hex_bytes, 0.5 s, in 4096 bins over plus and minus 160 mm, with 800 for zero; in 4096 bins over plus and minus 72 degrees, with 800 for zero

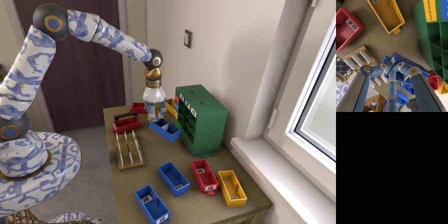R -35 500 734, 4 100 -7, 78 -8 -62, 0, tips 0 -9 145, 5 4 145, -4 3 145. Base. Camera 619, 2 53 85, 100 -4 0

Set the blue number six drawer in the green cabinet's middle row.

7B46BE67A86284D3B1BA8800800800800800800800800800800800800
